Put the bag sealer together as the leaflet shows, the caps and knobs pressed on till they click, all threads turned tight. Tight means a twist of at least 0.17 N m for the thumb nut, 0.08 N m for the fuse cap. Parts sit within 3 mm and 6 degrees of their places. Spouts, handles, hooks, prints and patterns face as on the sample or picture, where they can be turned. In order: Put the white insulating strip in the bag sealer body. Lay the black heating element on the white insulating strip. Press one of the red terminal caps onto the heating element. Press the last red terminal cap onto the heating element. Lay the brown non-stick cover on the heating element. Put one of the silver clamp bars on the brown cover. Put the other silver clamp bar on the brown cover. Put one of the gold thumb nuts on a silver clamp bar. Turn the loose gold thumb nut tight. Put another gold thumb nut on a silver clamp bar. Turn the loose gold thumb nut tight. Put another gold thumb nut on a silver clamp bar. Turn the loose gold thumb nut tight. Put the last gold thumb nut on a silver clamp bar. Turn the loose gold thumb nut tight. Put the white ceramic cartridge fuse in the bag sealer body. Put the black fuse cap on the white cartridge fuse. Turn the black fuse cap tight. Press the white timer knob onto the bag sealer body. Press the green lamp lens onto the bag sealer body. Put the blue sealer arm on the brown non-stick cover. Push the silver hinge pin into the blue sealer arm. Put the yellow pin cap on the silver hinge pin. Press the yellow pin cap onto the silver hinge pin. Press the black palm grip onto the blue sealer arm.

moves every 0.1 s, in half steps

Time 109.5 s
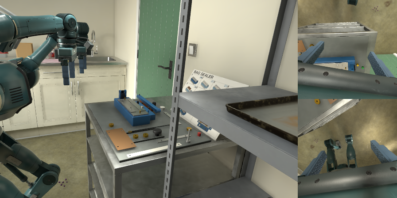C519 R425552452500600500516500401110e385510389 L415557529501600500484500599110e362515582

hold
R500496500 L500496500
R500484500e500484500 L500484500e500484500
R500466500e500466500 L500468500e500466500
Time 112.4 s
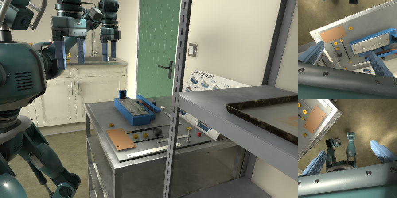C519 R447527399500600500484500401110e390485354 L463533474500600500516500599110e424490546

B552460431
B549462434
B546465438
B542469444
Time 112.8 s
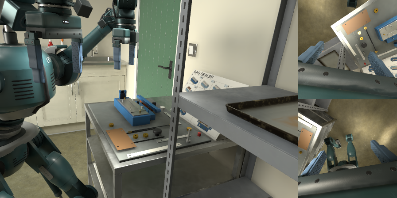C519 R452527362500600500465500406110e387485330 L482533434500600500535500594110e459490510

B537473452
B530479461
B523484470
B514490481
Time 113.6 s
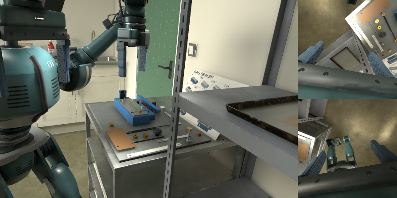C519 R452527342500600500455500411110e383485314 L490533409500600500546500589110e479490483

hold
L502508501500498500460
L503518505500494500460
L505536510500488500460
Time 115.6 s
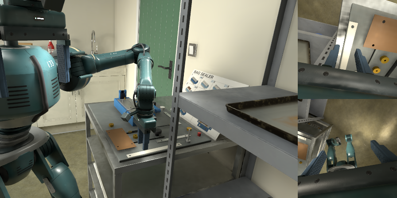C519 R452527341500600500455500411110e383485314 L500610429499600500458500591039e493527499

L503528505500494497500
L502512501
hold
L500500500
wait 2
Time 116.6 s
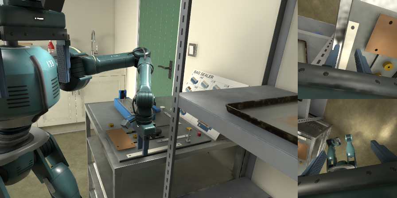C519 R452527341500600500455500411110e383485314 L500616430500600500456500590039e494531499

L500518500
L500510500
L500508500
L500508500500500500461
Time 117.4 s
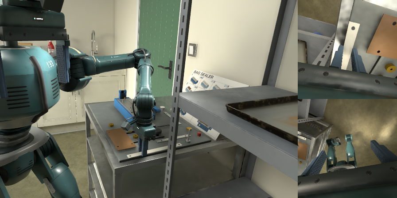C519 R452527341500600500455500411110e383486314 L500617429501600499456501590021e494533499

hold
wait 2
L499496504
L499482504
L500450500
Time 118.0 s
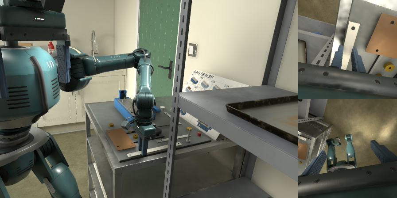C519 R452527341500600500455500411110e383486314 L500617430500600500456500590021e494532499

L499428502500498500500
L498430514500492500500
L496442529500484503500
L493454544500474503500
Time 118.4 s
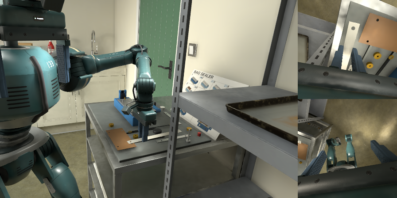C519 R452527341500600500455500411110e383486314 L500602433500600500451500587021e490528506

L491468556500468500500
L492478562500464500500
L490484563502464501500
L489488565502464501500
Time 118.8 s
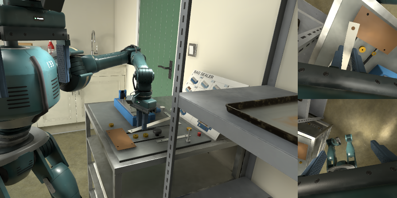C519 R452527341500600500455500411110e383486314 L499596444500600499433500574021e481531519

L490490563500464500500
L490492563500464500500
L492494564503464500500
L492496564503464500500
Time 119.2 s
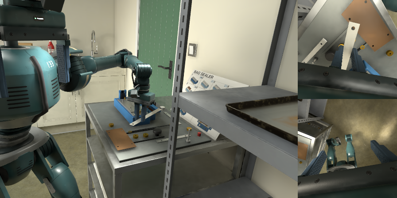C519 R452527341500600500455500411110e383486314 L496594460500600500413500550021e469539530

L490496563500464500500
L490496563500464500500
L490496563502464501500
L492498562502464501500e443544522
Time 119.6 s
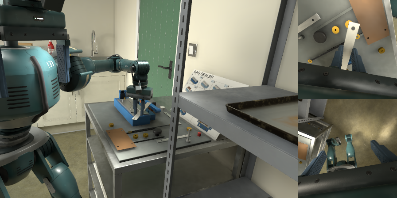C519 R452527341500600500455500411110e383486314 L494593474500600499403500524021e455548538

L490498563500464500500
L490500563500464500500
L490500563502464501500e443514514
L492500564502464501500e439500516
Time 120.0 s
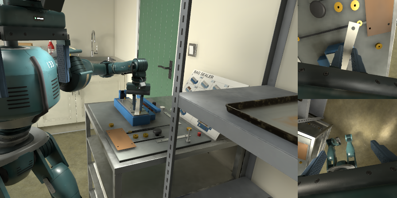C519 R452527341500600500455500411110e383486314 L492593487500600499400500497021e442555542

L492500564503464500500e440494514
L492502564501464498500e444486510
L492502562500464500500e444482510
L491504556500468500500e454482505
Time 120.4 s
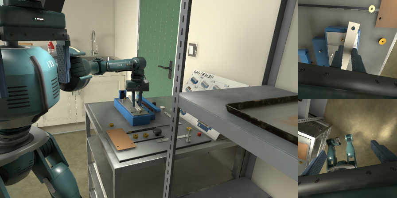C519 R452527341500600500455500411110e383485314 L490593501500600499405500470021e429553544

L495508546500474500500
L497512531502482501500
L498514517
L500510506500498500500
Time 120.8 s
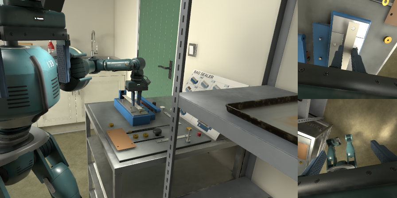C519 R452527341500600500455500411110e383485314 L489595509500600500410499457021e424552544

hold
hold
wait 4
L500502503501500498500
L502506504503502500500
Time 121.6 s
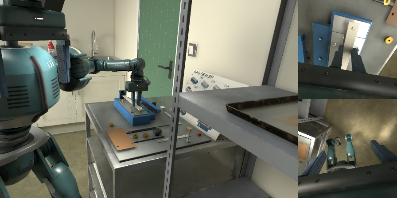C519 R452527341500600500455500411110e383485314 L490596509500600500410500457021e423552544

L502508504
L502510501
L500510500
L500512500
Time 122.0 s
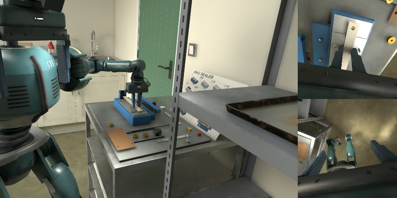C519 R452527341500600500455500411110e383485314 L490598509500600500409500458021e424551544

L500514500
L500516500
L500510500
hold
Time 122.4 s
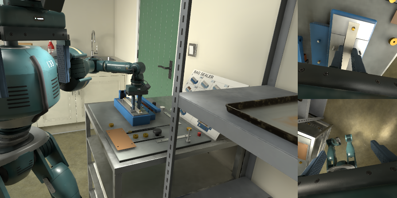C519 R452527341500600500455500411110e383485314 L490601509500600500409500458021e423551544

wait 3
L499500502
hold
hold
L500500500500500500510
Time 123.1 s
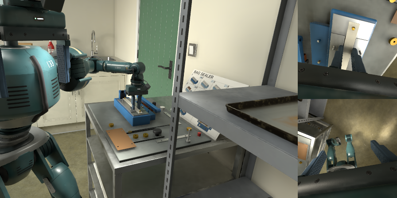C519 R452527341500600500455500411110e383485314 L490601510500600500409500458021e423551544

L500500500500500500508
hold
hold
hold
hold
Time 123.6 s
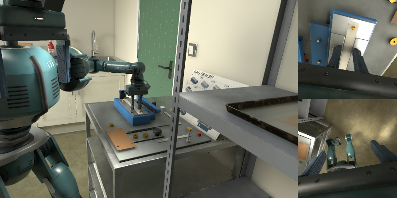C519 R452527341500600500455500411110e383485314 L490601510500600500409500458029e423551544

L500486500
L500472500
L500458497500498500500
L503454497500494500500
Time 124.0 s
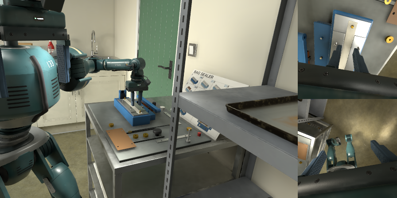C519 R452527341500600500455500411110e383485314 L490594509500600500410500457029e424551544

L511466494500484500500e517484502
L520488489500476500493
L527502487500468500500
L530506484500464500500
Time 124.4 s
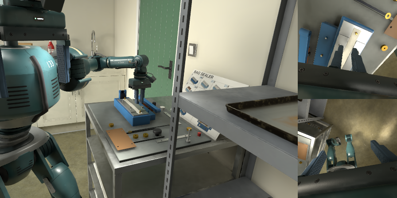C519 R452527341500600500455500411110e383485314 L494591507500600500420500440022e429548545

L530510484500462500500
L530512484500460500500
L529512485500460500500
L530512484500462500500
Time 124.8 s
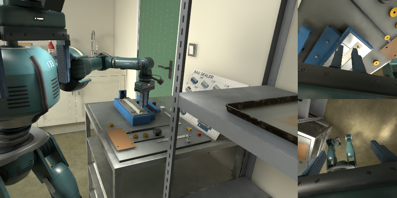C519 R452527341500600500455500411110e383485314 L501594503500600500441500419022e436546544

L530514484501462498500
L530516484501462498500
L530516484500462500500
L530516484500462500500
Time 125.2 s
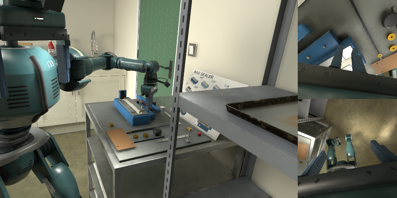C519 R452527341500600500455500411110e383485314 L507597500500600500466500406022e444545542

L530516484498462499500
L530514484501462498500
L530516484501462498500
L530518484500460500500
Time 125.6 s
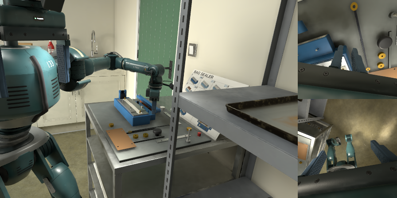C519 R452527341500600500455500411110e383485314 L514601496501600500495500400022e451544540

L530518484500460500500
L530518484500462500500
L529518482498462499500
L527520484498462499500
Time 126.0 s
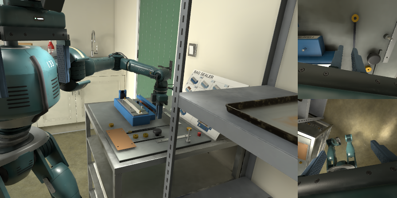C519 R452527341500600500455500411110e383485314 L520605492500600500524500403022e458543537

L526522485501466498500
L525522487501470498500
L516522490500480500500
L508518497500490500500
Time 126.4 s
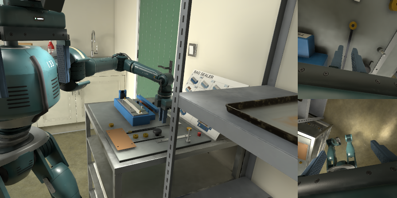C519 R452527341500600500455500411110e383485314 L525610490500600500542500409022e464543534

L504510498500496500500
L500504500
hold
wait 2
L503506500
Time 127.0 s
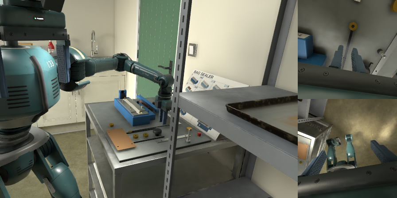C519 R452527341500600500455500411110e383485314 L525611490500600500543500410022e464543534

L503512500
L502518501501500498500
L500520500
L500516500
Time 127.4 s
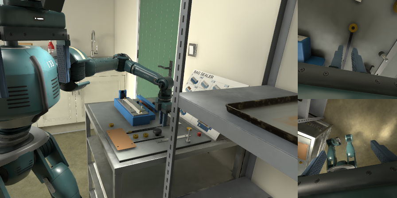C519 R452527341500600500455500411110e383485314 L525614490501600501543500410022e465544533

L500510500
L500506500
hold
hold
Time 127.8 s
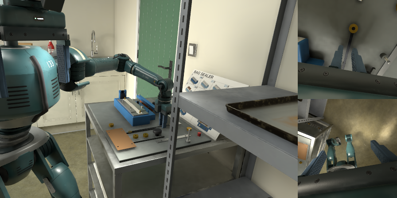C519 R452527341500600500455500411110e383485314 L525616490501600501543500410022e465544533

L500500500500500500478
hold
hold
hold
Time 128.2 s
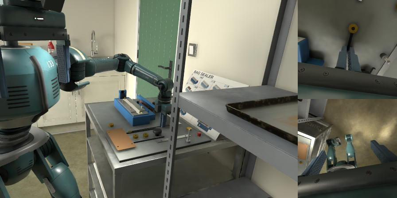C519 R452527341500600500455500411110e383485314 L525616490501600501543500410005e465544533

hold
hold
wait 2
L500486500
L500468500
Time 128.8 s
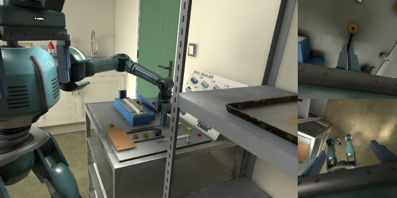C519 R452527341500600500455500411110e383485314 L525614490501600501543500410005e465544533

L500444500
L497428503500496500500
L488434514499488502500
L476448524499478502500
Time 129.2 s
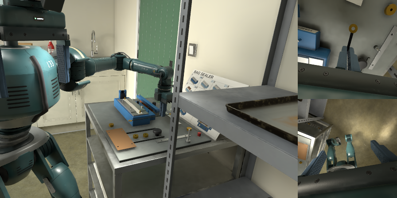C519 R452527341500600500455500411110e383485314 L523600492501600500548500413005e462543535

L466464534500468500500e456506523
Re500504503 L459476538500464500500e451512523
L457482540500462500500e448512521
L457488540500460500500e447510518
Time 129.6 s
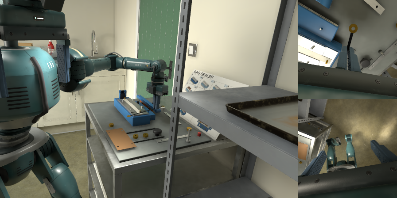C519 R452527341500600500455500411110e383486314 L515595500502600500570499429005e452545540

L456492541499460502500
L459494541499462502500
L459494541502462501500
L457496540502462501500
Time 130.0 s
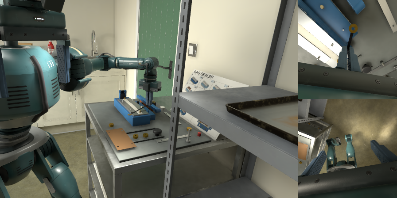C519 R452527341500600500455500411110e383485314 L506593509501600501588499452005e440546543

L457496540500462500500
L457498540500462500500e448514505
L459498541500460500500e444516504
L459498541499460502500e445510502
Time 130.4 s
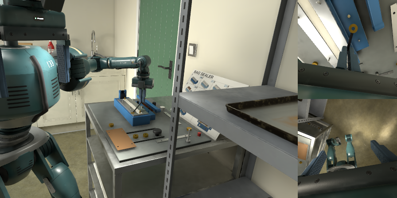C519 R452527341500600500455500411110e383485314 L497593518502600501598499480005e427549545

L459498541499462502500e443502501
L456500541500462500500e443490498
L457500540500462500500e444486497
L459500541500462500500e446494495
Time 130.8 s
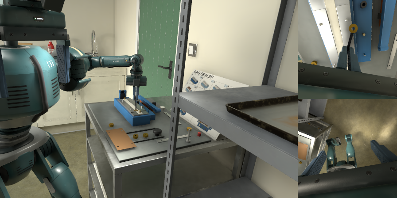C519 R452527341500600500455500411110e383485314 L487592527501600500600499509005e415548544

L459502541502462501500e451504492
L459504541502462501500
L463508537500466500500
L468510531500470500500
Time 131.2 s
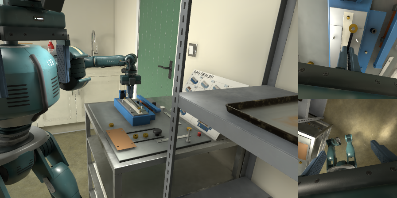C519 R452527341500600500455500411110e383485313 L479594535501600501593499535005e405548542

L477512520500480500500
L488516511500488500500
L496510505
hold
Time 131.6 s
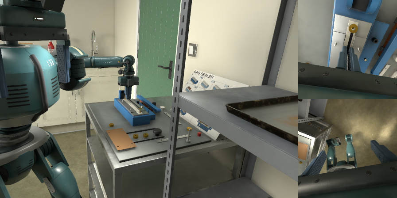C519 R452527341500600500455500411110e383485313 L477596538501600501590499543005e401549541

L500500500
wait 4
L500504500
L500506500500500503500
L500508500
